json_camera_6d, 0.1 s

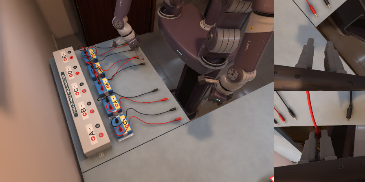R 21 -194 1010, 46 67 58, -24 -54 81, 11. L 298 45 771, -16 47 87, 42 -76 49, 25. Base. Camera 870, 0 -54 -84
{"right": {"position": [0.021, -0.194, 1.010], "rotation": [-0.856, 0.509, 0.090, -0.236, -0.539, 0.808], "gripper": 0.011}, "left": {"position": [0.298, 0.045, 0.771], "rotation": [-0.893, -0.445, 0.075, 0.422, -0.764, 0.489], "gripper": 0.025}, "base": [0.000, 0.000, 0.000]}

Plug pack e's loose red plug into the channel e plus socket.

{"right": {"position": [-0.018, -0.222, 0.992], "rotation": [-0.883, 0.467, -0.048, -0.274, -0.429, 0.861], "gripper": 0.000}, "left": {"position": [0.298, 0.045, 0.771], "rotation": [-0.893, -0.445, 0.075, 0.421, -0.763, 0.491], "gripper": 0.025}, "base": [0.000, 0.000, 0.000]}
